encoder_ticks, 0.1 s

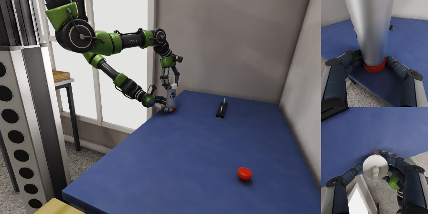R joints -40 14 83 -7 -55 167, 529 102 138, 20 -17 -97, -65 -76 0, 52, tips 0 -34 145, 12 34 146, -12 37 147. L joints -17 -9 64 127 -25 -38, 522 97 21, 94 7 -34, 4 -99 -10, 52, tips 0 35 145, 12 -34 147, -12 -35 147. Torso joints 816. Base. Camera 439 -789 366, 4 93 -37, 100 -3 4
1587,2204,2992,1972,1425,3953,52,0,-34,145,12,34,146,-12,37,147,1851,1948,2772,3488,1768,1621,52,0,35,145,12,-34,147,-12,-35,147,816,0,0,2048

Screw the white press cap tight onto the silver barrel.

1617,2188,3017,2127,1415,3724,65,0,-43,145,12,42,146,-12,45,147,1914,1951,2773,3317,1680,1734,58,0,37,145,12,-36,147,-12,-38,147,816,0,0,2048
